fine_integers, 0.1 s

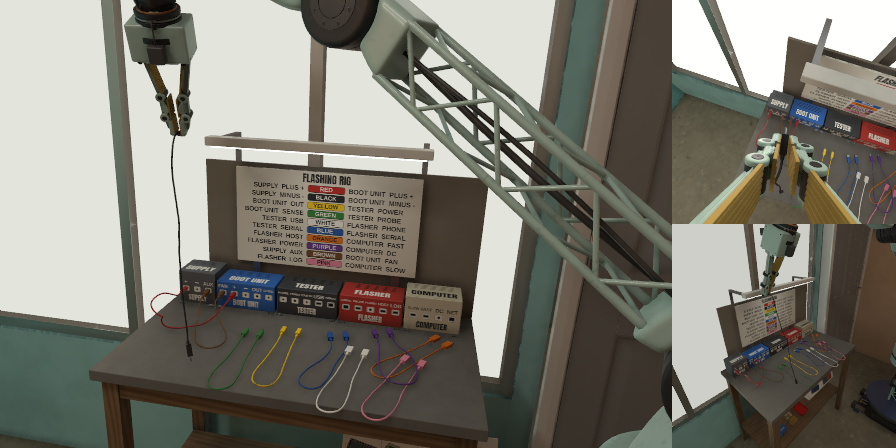R 956 -546 570, 8 -42 -91, -98 -20 0, 11. Camera 386 554 694, 16 -94 -28, -98 -18 4
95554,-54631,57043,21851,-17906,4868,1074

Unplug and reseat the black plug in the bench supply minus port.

95549,-54629,57053,21851,-17909,4865,0
